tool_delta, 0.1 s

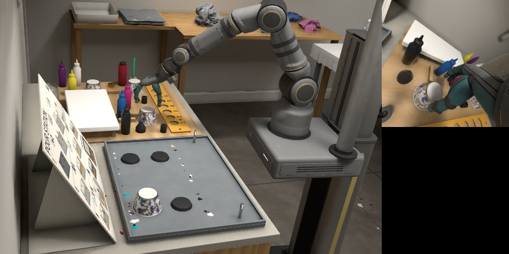R -83 657 1461, 0 100 0, -97 0 25, 67, tips 13 -1 104, 18 79 105, 3 79 105. Base. Camera 741, 5 45 89, 100 -10 0

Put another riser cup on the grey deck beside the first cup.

R500500510500500500501t500499500i500500500m500500500
